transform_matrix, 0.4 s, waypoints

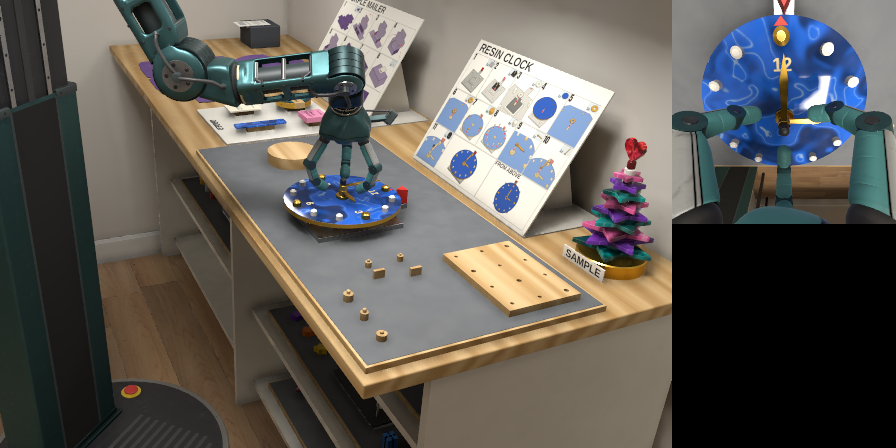R 458 189 918, 0 0 -100, 28 -96 0, 59, tips 0 -37 144, 33 19 145, -33 19 145. Base. Camera 901 -996 1467, -32 84 -45, 93 37 4
matrix: 0.960 0.282 -0.002 0.458 0.282 -0.959 0.004 0.189 -0.001 -0.005 -1.000 0.918; gripper: 0.059; thumb: 0.000 -0.037 0.144; index: 0.033 0.019 0.145; middle: -0.033 0.019 0.145
base: 0.000 0.000 0.000

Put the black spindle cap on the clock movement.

matrix: 0.960 0.282 -0.002 0.457 0.282 -0.960 0.004 0.188 -0.001 -0.005 -1.000 0.943; gripper: 0.060; thumb: 0.000 -0.038 0.144; index: 0.034 0.019 0.145
